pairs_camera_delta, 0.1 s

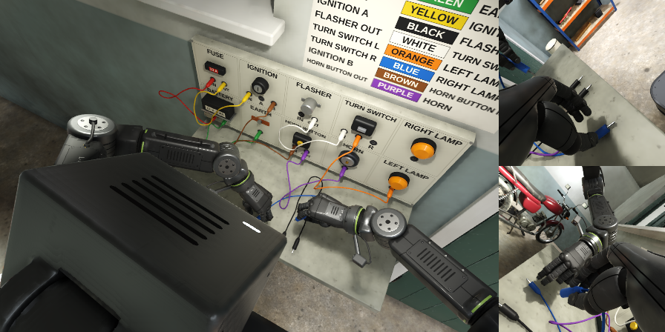R 133 123 791, -39 21 90, -81 -55 -22, 4, tips 12 29 105, 20 46 105, 6 45 106, -9 36 47, -18 35 43. L 18 135 885, 1 54 84, -82 -48 31, 21, tips 12 -22 105, 20 -56 105, 5 -56 105, -9 -34 56, -18 -33 50. Base. Camera 868, -1 -54 -84

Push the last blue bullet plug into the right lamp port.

R: grip=-4 thumb thumb_x=+1 thumb_y=+11 thumb_z=-4 index index_x=-1 index_y=-6 index_z=-2 middle middle_x=-1 middle_y=-6 middle_z=-2 ring ring_x=+0 ring_y=-1 ring_z=+0 little little_x=+0 little_y=+0 little_z=+0 | L: position x=+1 y=+11 z=+17 thumb thumb_x=+0 thumb_y=+0 thumb_z=+0 index index_x=+0 index_y=+0 index_z=+0 middle middle_x=+0 middle_y=+0 middle_z=+0 ring ring_x=+0 ring_y=+0 ring_z=+0 little little_x=+0 little_y=+0 little_z=+0 | base forward=+0 left=+0 turn_left=+0.0
